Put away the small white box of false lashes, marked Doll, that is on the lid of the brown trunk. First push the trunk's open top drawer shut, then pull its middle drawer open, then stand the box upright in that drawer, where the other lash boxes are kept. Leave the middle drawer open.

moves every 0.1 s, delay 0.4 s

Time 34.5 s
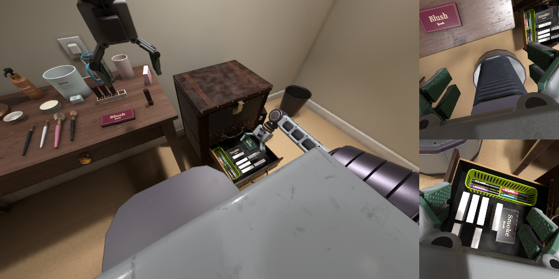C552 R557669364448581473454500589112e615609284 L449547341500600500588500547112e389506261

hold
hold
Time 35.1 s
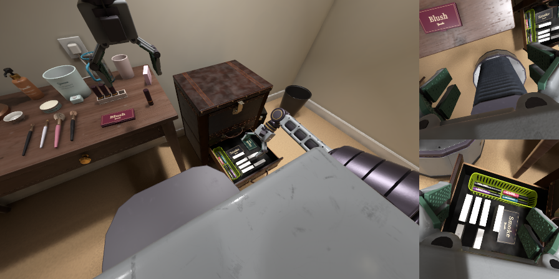C552 R557667363448581472453500588112e617608283 L449547341500600500588500547112e389506261

hold
hold
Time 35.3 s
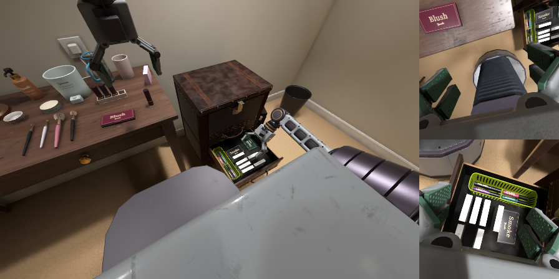C552 R557667363448581472453500588112e617608283 L449547341500600500588500547112e389506261

hold
hold
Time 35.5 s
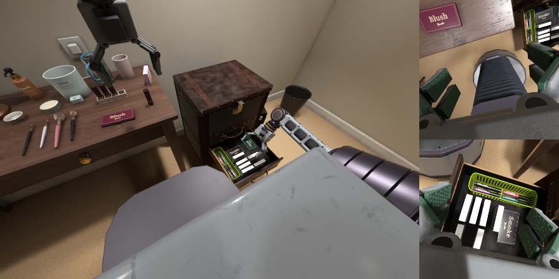C552 R557667363448581472453500588112e617608283 L449547341500600500588500547112e389506261

done
